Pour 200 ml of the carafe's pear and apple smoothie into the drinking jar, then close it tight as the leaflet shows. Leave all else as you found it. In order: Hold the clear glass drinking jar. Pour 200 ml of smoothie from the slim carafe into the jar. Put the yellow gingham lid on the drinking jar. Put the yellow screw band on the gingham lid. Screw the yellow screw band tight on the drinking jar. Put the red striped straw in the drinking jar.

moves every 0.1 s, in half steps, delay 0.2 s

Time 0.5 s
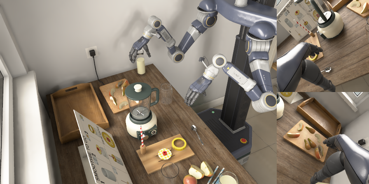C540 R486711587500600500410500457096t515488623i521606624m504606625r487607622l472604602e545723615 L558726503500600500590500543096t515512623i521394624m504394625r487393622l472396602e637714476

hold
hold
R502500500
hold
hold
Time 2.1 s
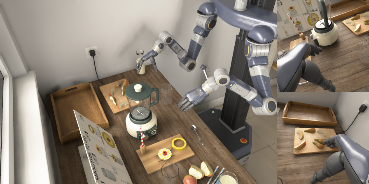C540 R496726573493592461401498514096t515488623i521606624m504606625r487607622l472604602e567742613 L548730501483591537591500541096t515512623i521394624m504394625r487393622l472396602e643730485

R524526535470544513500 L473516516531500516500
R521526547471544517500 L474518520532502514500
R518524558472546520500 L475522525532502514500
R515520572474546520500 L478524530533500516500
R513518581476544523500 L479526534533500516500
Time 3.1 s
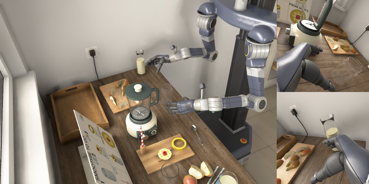C540 R503737603425550456447495585096t515488623i521606624m504606625r487607622l472604602e612746646 L533740516464544583592500539096t515512623i521394624m504394625r487393622l472396602e643745510

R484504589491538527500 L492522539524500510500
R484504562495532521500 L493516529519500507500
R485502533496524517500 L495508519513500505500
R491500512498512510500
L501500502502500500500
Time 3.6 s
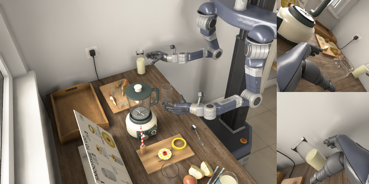C540 R499738629405526483481495598096t515488623i521606624m504606625r487607622l472604602e618744647 L529746527461517591592500539096t515512623i521394624m504394625r487393622l472396602e643748523

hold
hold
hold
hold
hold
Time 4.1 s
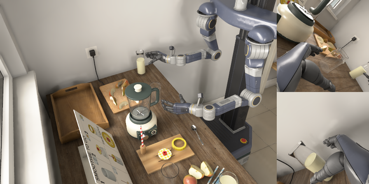C540 R498738630403522488486495599096t515488623i521606624m504606625r487607622l472604602e617745646 L529746528461514591592500539096t515512623i521394624m504394625r487393622l472396602e643749524

L502498500
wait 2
R494502500t500504501i500496501m500496500r500496500l500497502 L486500513t500496501i500504501m500504500r500504500l500503502
R484506498t500512501i500488501m500488500r500488500l500491505 L469502523m500505500r500505500e492494467
R475508494500502500500t500511501i500487501m500488500r500488500 L456502528500502502500t500496501i500504501m500505500r500505500l500503502
R469510492t500505500i500496500m500495500r500495500l500496502 L446504528t500492502i500504501m500501500
R467510494t500504500i500497500m500496500r500496500l501497501 L443504531t500499500i500501500m500501500
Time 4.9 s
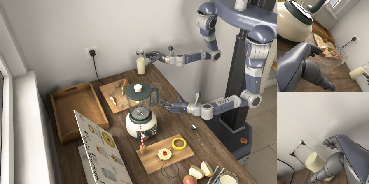C540 R496739630403522488486495599092t515493624i521599626m504601625r488601622l472601604e615745645 L525746531462514591592500539096t515509624i521398625m504397625r488397622l472398604e642748520

R468508496t500510501i500495500 L446504536
R468508496t500503500i500498500m500497500 L452504542
R470508497t500510500i500496500m500497500 L461506548
R470508497t500497500i500501500m500499500l500499501 L470508552
R470506497t500496500 L477508552
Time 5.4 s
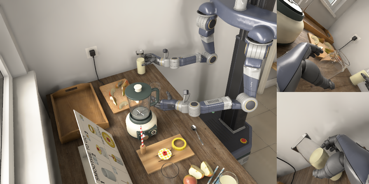C540 R486741628403522489487495599071t515505625i521590626m504592625r488592622l473594607e607748639 L510747540463514592593500538092t515507624i521400625m504399625r488399622l472399604e631745511

R476504498 L483508545
R484504498 L487506536
Rl500501500 L495502521
R500498500
R502498500
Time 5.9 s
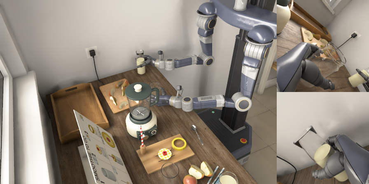C540 R478743627403522489487495599073t515503625i521591626m504591625r488592622l473593608e602749635 L504750553462514592592500538092t515507624i521400625m504399625r488399622l472399604e625744512

hold
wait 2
R504498501
hold
hold
R502498500 Li500501500
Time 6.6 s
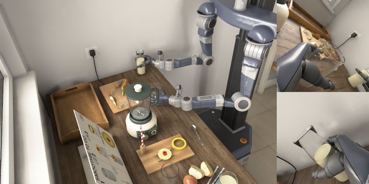C540 R478743627403522489487495599073t515503625i521591626m504591625r488592622l473593608e602749634 L503750554462514591592500538093t515507624i521399625m504399625r488399622l472399604e625744512

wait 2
Rt500503500i500496500m500495500r500495500l500495501 Lt500494500i500506500m500505500r500505500l500503502
hold
Ri500496500m500495500r500495500l500495501 Lt500495500i500505500m500505500r500505500l500504502
Rt500503500i500496500m500495500r500495500l499500499 Lt500495500i500505500m500505500r500505500l500499500
Ri500496500m500495500r500495500l499502499 Lt500494500i500505500m500505500r500505500
Rt500503500i500496500m500495500r500495500l499507498 Lt500494500i500505500m500505500r500505500
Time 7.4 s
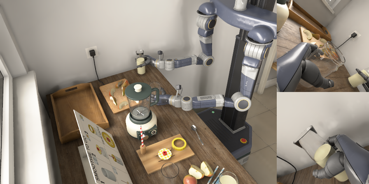C540 R478743627403522489487495599066t515505625i521587626m504586625r488587622l474584611e602749635 L503750554462514591592500538081t515501624i521406625m504404625r488404622l472403606e625744512

Rt500503500i500496500m500495500r500495500 Lt500495500i500505500m500505500r500505500
Rt500503500i500495500m500495500r500495500 Lt500495500i500499500m500505500r500505500
Rt500503500i500495500m500495500r500495500 Lt500495500i500498500m500505500r500505500
Rt500504500i500495500m500495500r500495500 Lt500501500m500505500r499500500
Ri500494500m500495500r500495500 Lm500505500
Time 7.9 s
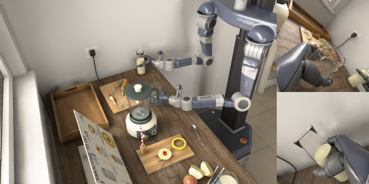C540 R478743627403522488487495599055t515509625i521580626m504578625r488579622l473588610e602749635 L503750554462514591592500538066t515493624i521412625m504412625r488412622l472403606e625744512

Rt500504500i500494500m500495500r500499500 Lt500492500i500504500m500501500r500501500l500501500
Rt500505500i500494500m500495500r500501500 Lt501473497i500513500m500504499r501503500l500502501
Ri500499500m500495500 Lt503459491i500521498m500509498r501505500l500503501
Rt500501500m500498500 Lt503457489i499521498m500512498r500507500l500503501
Rt501515498i500490498m500496499r500498499 Lt502460490l500501501
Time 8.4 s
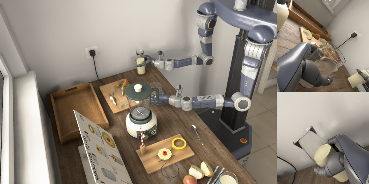C540 R478743628403522489487495599041t515515625i521572626m504570625r488576622l473588609e602749635 L503750554462514591592501538061t516490624i521414625m504415625r487412622l472405607e625744512

Rt502531492i499481495m500492497r500496499l500501500 Lm500512498r500508500l500508503
Rt504541485i499476492m500488495r500494499l499500500 Ll500503501
R502488500t503537487m500488495 Li500519499
R504470501t503536487i500478493m500486495r500494499l500499500
R505460487506498501500i500479494r500494499 Lt499460490l501503501
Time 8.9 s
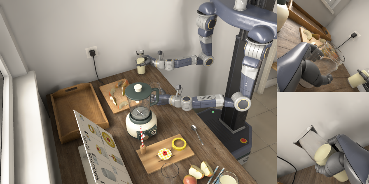C540 R478743627403522488487495599031t516522623i520568624m504568625r488575621l473589609e602749634 L503750554462514591592501538057t518488624i520415625m504417625r487413622l472407608e625744512

R507470463516496504500l500499500
R509490440524494504500
R514506429530492503500r501494499l500498500
R517510424534490504500
R521508425536490505500 Lt498460490
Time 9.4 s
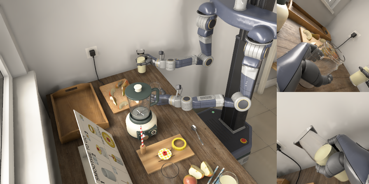C540 R479738620403522488485484598030t515522623i521567624m503567625r487574621l472587609e600750634 L503750554462514591592501538057t518488624i520415625m504417625r487414622l472406608e625744512

R523502423534492502500
R525496424534492502500l500499500
R528490422534490502500 Lt497460490l501502501
R532484423534492502500
R533480428534492502500
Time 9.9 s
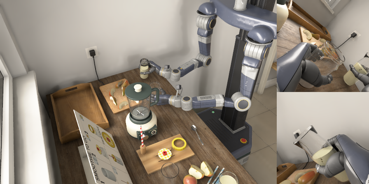C540 R485740599403523487478453585030t515522623i521567624m503567625r488573621l473585609e597750633 L503750554462514591592501538057t517488624i520415625m504417625r487414622l472406608e625744512

R532478430537492501500 Ll501501500
R528478439532492502500
R522488454527494500500 Li501519499l501499500
R515496473518496500500 Ll500507502
R507496489 Li500519499l500502501
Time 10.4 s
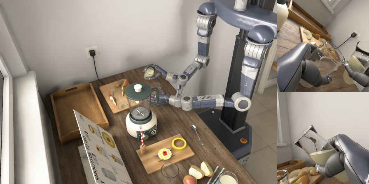C540 R493735579404525488473427563030t515522623i521567624m503567625r488573621l473584610e594750631 L504750554462514591592501538057t515488624i521415625m504416625r487413622l473406607e625744512

R502496499
hold
hold
R502496499512500501500
R503492497522500503500
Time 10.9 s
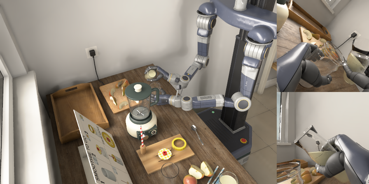C540 R494735575404525488473422557030t516522623i521567624m503567625r488573621l473584610e593750631 L503750554462514591592501538057t515489624i521416625m504417625r487413622l473405607e625744512

R505488495526500504500 Li500518499m501511498r500506499l500501500
R505486495526500504500
R505486497526500504500t502536488i500480495r500494499l500499500
R502486499526500504500
R502488500521500505500
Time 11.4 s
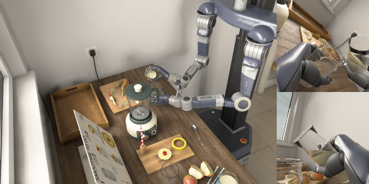C540 R495733574403524493475413542030t516521623i521567624m503567625r488573621l473584610e594750632 L503750554462514591592501538057t515489624i521416625m505417625r487413621l473404607e625744512

R502490500514500503500t504539486i499478493m501489496r500495499l500499500
R502492499510500502500
R504494499508500502500
R504496501508500500500 Lt501459490r500507500l499502501
R502494500506500500500
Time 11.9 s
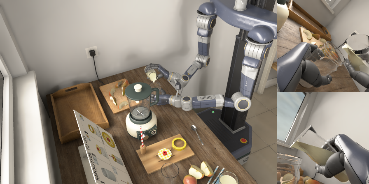C540 R495731574402521497479406526030t516521623i522566624m504567625r488572621l473583610e595750633 L503750554462514591592501538057t515489624i521416625m505417625r487413621l473404607e625744512

R502494500506500501500
R502494500508500502500
R502494500508500502500
R502492500506500501500
R502494500506500500500
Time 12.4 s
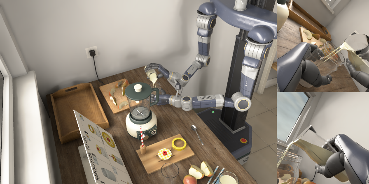C540 R495730574402520498480404520030t516521623i522566624m504567625r488572621l473582610e596750633 L503750554462514591592501538057t515489624i521416625m505417625r487413622l473404607e625744512

R502494500508500500500
R502494500508500502500
R502494500508500502500
R502494500508500502500
R502492500506500501500
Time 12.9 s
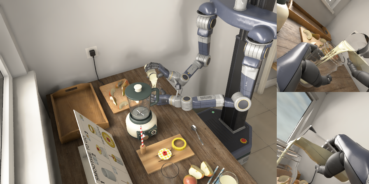C540 R495729574402519500481403514030t516521623i522566624m504567625r488572621l473582610e596750634 L503750554462514591592501538057t515489624i521416625m505417625r487413622l473404607e625744512

R502494499506500500500
R502494499508500500500
R502494500508500502500 Lt502460490m500511498l500501500
R502494500506500501500
R504494501506500501500
